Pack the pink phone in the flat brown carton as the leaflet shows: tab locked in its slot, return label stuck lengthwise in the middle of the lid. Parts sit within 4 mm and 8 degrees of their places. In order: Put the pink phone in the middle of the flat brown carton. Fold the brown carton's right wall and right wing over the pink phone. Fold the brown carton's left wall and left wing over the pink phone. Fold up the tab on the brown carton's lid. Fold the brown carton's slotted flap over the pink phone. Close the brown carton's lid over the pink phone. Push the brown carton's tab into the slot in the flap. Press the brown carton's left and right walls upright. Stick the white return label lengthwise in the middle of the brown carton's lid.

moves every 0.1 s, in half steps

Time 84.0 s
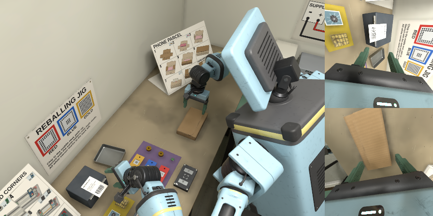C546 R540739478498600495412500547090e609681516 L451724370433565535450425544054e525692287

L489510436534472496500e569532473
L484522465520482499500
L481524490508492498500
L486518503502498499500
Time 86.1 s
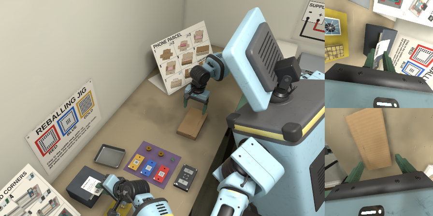C546 R540739477497600496412500547090e609681516 L440734367430562535445421528023e525696287

hold
L498502501
L502498499
hold
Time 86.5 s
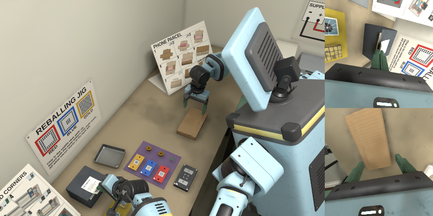C546 R540739478498600496412500547090e609681516 L439734368429561535445421528000e524696287

hold
hold
L500494500
L498486501
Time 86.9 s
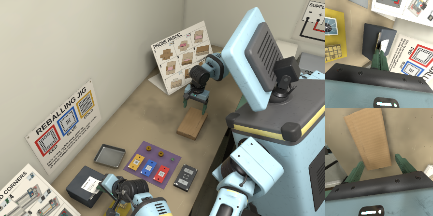C546 R540740478498600496412500547090e609681516 L439733368430561536445421528000e524696287

L496476502
L493468504e495502503
L491464505
L491460505
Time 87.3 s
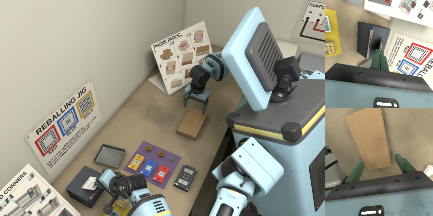C546 R540739478498600496412500547090e609681516 L437727368429561536445421528000e523695288

L493460504
L493458504
L493458504
L495458503
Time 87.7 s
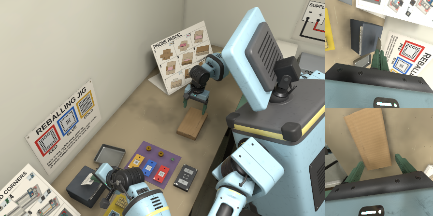C546 R540740478498600496412500547090e609681516 L436718369430561536445421528000e521694289

L496466502
L498476501
L500488500
hold
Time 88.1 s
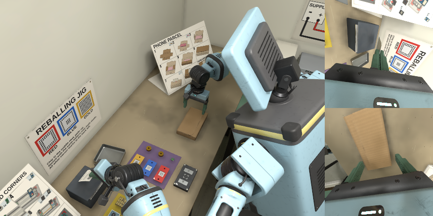C546 R540740478498600496412500547090e609681516 L436713369429561536445421528000e520693289

hold
hold
R497500499500496500500 L511502512497506499500e498506501
R497500499500492500500 L525504532496514497500
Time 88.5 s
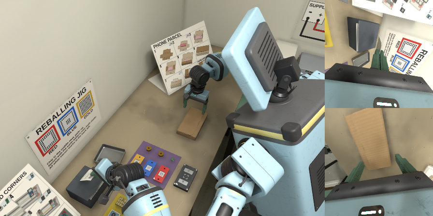C546 R539740477498600495411500545090e609681516 L437713371431562537446422530000e520693289

R497500499 L545506556493522495500
L562508576490530494500
L571508589490536494500e466488522
L575510594490538494500e460490527
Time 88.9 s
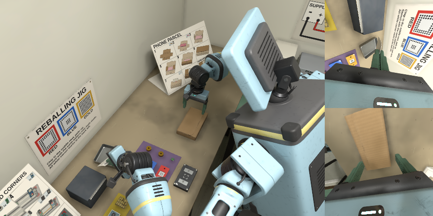C546 R539740477498600495410500544090e608682516 L450715388443568547451426547000e515691293

L578510595492542493500e457486531
L578510595494544492500e456484536
L579510592495544491500
L579510592498544492500
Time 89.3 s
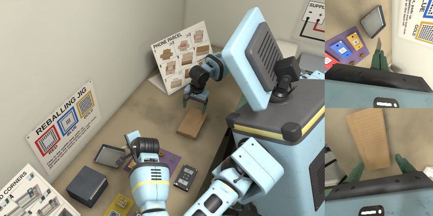C546 R539739477498600496410500544090e608681515 L465717406461572557464431562000e505688300

L581512591501544493500
L583510590501546493500
L585510587503546494500
L587510586504546495500
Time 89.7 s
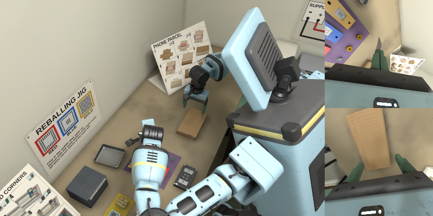C546 R539740477498600495410500544090e608681515 L485720427489573568486432571000e495684312

L590510582506544495500
L593510580509544495500e460486570
L593510576510542497500e462484576
L596510572511542499500e467488580
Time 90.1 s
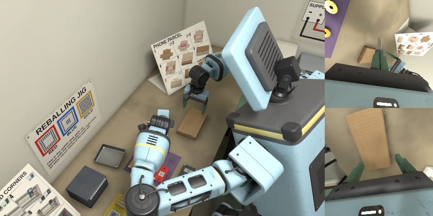C546 R539739477498600496410500544090e608681515 L503721443510570571505428570000e486681328

L598510569513540500500
L598510564513536500500
L589516555512530501500
L573522550510524502500e486510573
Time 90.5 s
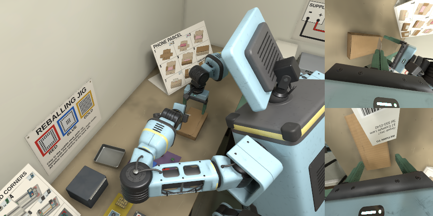C546 R539740477498600495410500544090e608682516 L525725458531563571524422558000e481682346

L550532540507514501500e493510564
L530538532
L515532521502502499500
L507518514
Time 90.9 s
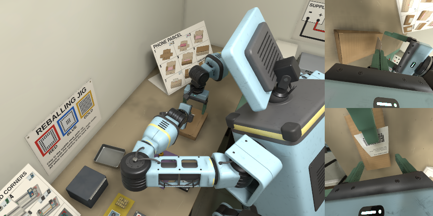C546 R539739477498600495410500544090e608681516 L531732464534561571527421555000e479685357

L501510506
hold
hold
hold
L505506509
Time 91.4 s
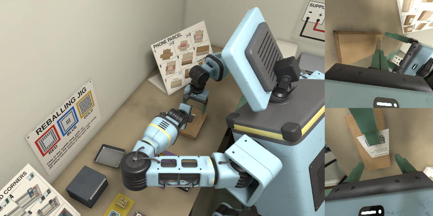C546 R539740477498600495410500544090e608681516 L531732465534561571527421555000e479685358

L506514517
L506520515
L501524506
L498528496
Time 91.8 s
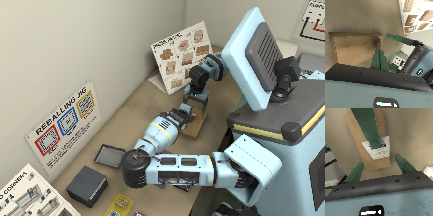C546 R539740478498600495410500544090e609681516 L532736468534561571527421555000e479688361

L495526491
L496516493
hold
hold
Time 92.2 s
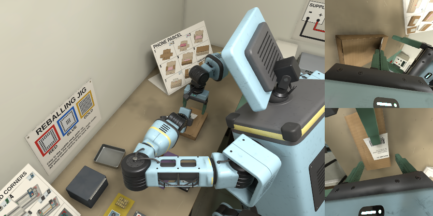C546 R539740477498600495410500544090e609681516 L532740466534561571527421555000e479690360

hold
L500498496
L498498492
hold
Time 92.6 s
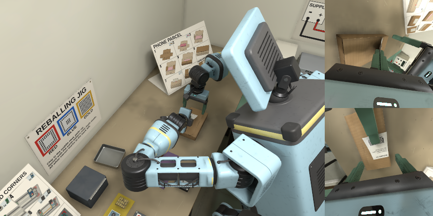C546 R539740477498600495410500544090e608681516 L532740466534561571527421555000e479690359

L499500498
hold
hold
R499500507500500500460 L497506495
R499500512500500500460 L496512493
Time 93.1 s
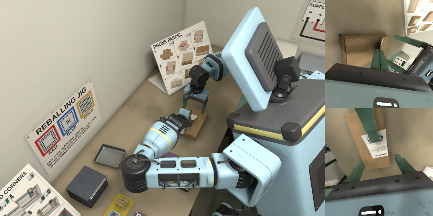C546 R539740478498600495410500544080e609681516 L531741465534561571527421555000e479690358

R499504512498500501460 L496514493
R499508507496500502460 L497514495
R499512503496500502460 L498512496
R499514498498500501472 L499512498
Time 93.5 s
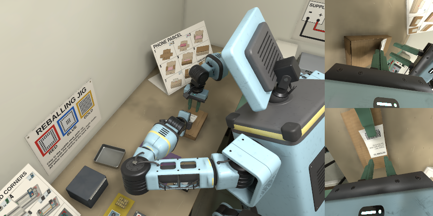C546 R539741480497600493410500544023e610683517 L531743464534561571527421555000e479692357

R497518495 L499510498
R495522489 L499508498e500494504
R493526486 Le500492504
R493526486
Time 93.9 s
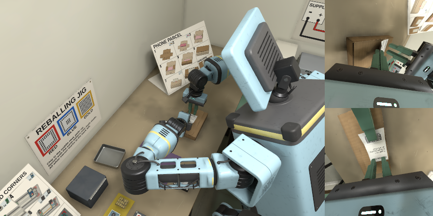C546 R538746478497600493410500544016e608686516 L531745463534561571527421555000e479691357

R496524493
R501520497
R500514500
R500510500 L500500500498500501514
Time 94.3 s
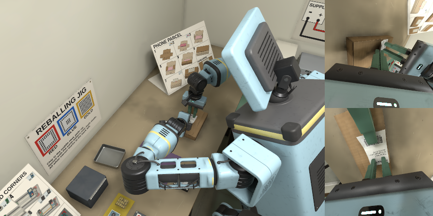C546 R538749477497600493410500544016e607688515 L531745464534561571527421555000e479691357

hold
hold
hold
L500500500
L497496495
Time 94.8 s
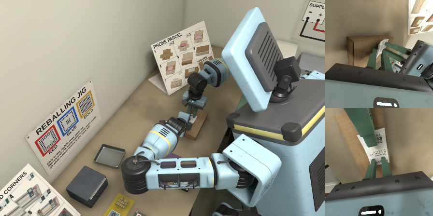C546 R538749477497600494410500544016e608688515 L531745463534562571527421556014e479691358

L495490489
L489482479
R500508500 L484474470
R499498498 L480464461
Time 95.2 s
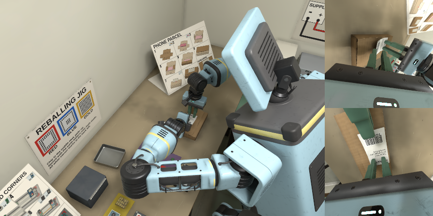C546 R538749477497600494410500544016e607688515 L529741459534562571527421556014e480688352

R496488493 L476456454
R486488473500500500500 L474448450
R480494456e464492474 L477440451
R484510465 L481440458
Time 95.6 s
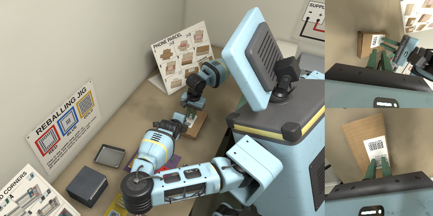C546 R535748471497600494410500544016e604687512 L524730448534562571527421555014e483683337

R494520488 L485450467
R500516500 L493470481
L497490495
R500498500
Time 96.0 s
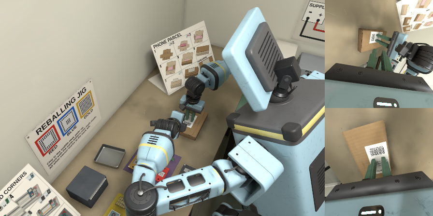C546 R534749470497600494410500544016e602688511 L522723444534562571527421555014e485682330

R497488495
R486486473
R478494457
R484510468
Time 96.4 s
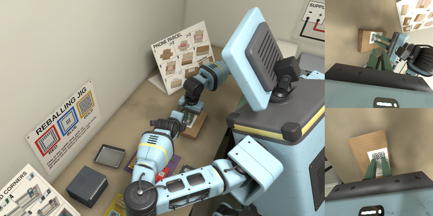C546 R532748466497600494410500544016e599687508 L522723444534562571527421556014e485682330

R495520489
R500516500
hold
hold
hold
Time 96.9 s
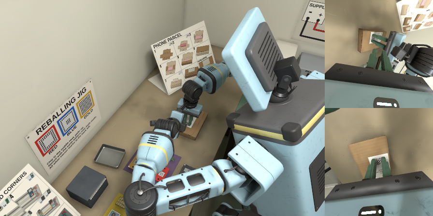C546 R531749463497600494410500544016e598688507 L522723444534562571527421556014e485682330

hold
hold
L498500501
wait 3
R501496502
R501482502500500500524
R503472505e508478507
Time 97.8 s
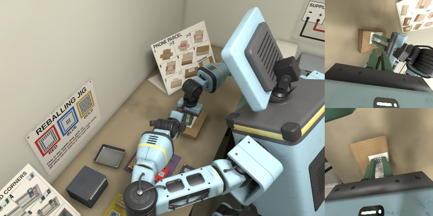C546 R531748463497600494410500544020e598687507 L521723444534562571527421556014e485682330

R508468512498500501500 L500500500
R516458528
R527448544499500498540
R536442558502500499540
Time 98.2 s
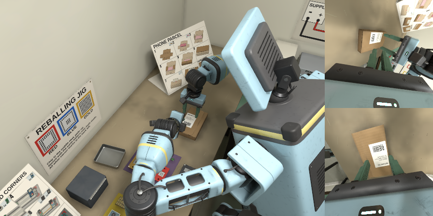C546 R535737470497600493410500544061e603682511 L521723444534562571527421556014e485682330

R543448561504500498531
R536460551e543472527
R522476534501500497500
R510488515
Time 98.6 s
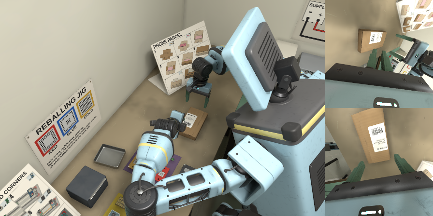C546 R542730480498600495410500544085e612677517 L521723444534562571527421556014e485682330

R503496505502500499500
hold
hold
hold
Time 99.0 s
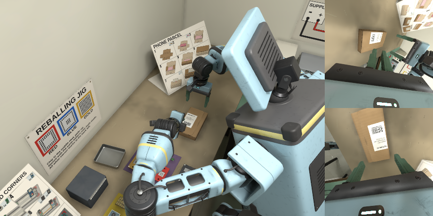C546 R542730480498600496410500544085e612677517 L521723444534562571527421556014e485682330

hold
hold
hold
hold
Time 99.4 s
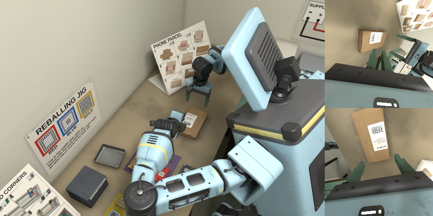C546 R542730480498600496410500544085e612677517 L521723444534562571527421556014e485682330

hold
hold
hold
hold
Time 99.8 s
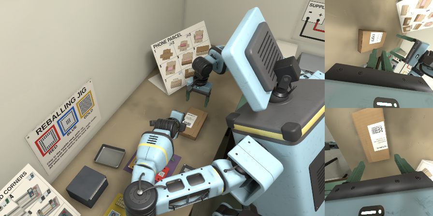C546 R542730480498600496410500544085e612677517 L521723444534562571527421556014e485682330

done
